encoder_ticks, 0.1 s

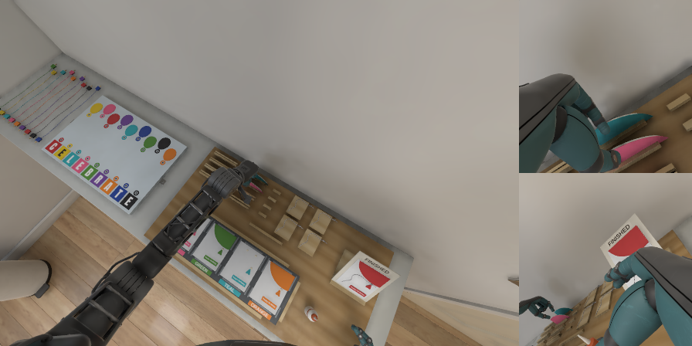R joints -37 55 -81 87 62 99 48, -23 -251 145, 63 76 -13, 77 -64 -1, 96, tips 16 -12 123, 24 106 124, 6 106 126, -10 40 66. L joints 11 17 -38 95 14 -57 10, 486 50 95, -1 0 -100, -86 50 1, 12, tips 15 -28 124, 15 -66 125, 7 -43 74, -10 -40 66. Torso joints 676. Base. Head 3 69. Camera 216 3 874, 36 2 -93, 4 -100 0
1626,2669,1124,3041,2756,3178,2596,96,16,-12,123,24,106,124,6,106,126,-10,40,66,2168,2240,1612,3129,2210,1402,2157,12,15,-28,124,15,-66,125,7,-43,74,-10,-40,66,676,0,0,2048,2077,2831

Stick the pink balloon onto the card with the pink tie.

1626,2669,1124,3041,2756,3178,2596,96,15,-12,123,24,106,124,6,106,125,-10,40,65,2168,2236,1608,3114,2207,1416,2154,5,15,-33,124,15,-62,125,6,-44,74,-10,-40,66,676,0,0,2048,2076,2831
